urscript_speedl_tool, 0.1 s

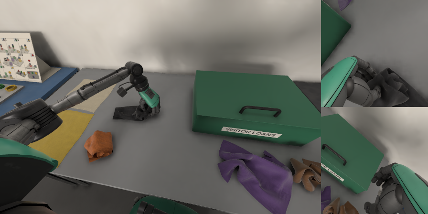R 472 197 142, 0 100 0, 11 0 99, 47, tips 15 16 124, 21 78 125, 4 78 125, -13 78 122, -27 80 109. L -90 459 391, -31 94 15, -86 -34 39, 16, tips 16 -37 121, 21 -65 124, 5 -70 124, -13 -70 122, -28 -72 109. Base. Head 19 40. Camera 479, -3 74 67, 100 5 0

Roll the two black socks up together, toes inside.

speedl(in_tool([0.000, 0.000, 0.000, 0.00, 0.00, 0.00]), a=5) # right
rq_move(131) # right
set_thumb([0.000, 0.000, 0.000]) # right
set_index([0.000, 0.000, 0.000]) # right
set_middle([0.000, 0.000, 0.000]) # right
set_ring([0.000, 0.000, 0.000]) # right
set_little([0.000, 0.000, 0.000]) # right
speedl(in_tool([-0.001, 0.011, 0.001, -0.17, -0.03, 0.00]), a=5) # left
rq_move(241) # left
set_thumb([0.001, -0.013, -0.006]) # left
set_index([0.000, 0.012, -0.003]) # left
set_middle([0.000, 0.010, -0.003]) # left
set_ring([0.000, 0.015, 0.000]) # left
set_little([0.000, 0.012, 0.000]) # left
set_base([0.000, 0.000, 0.00])
set_head([0.00, 0.00])
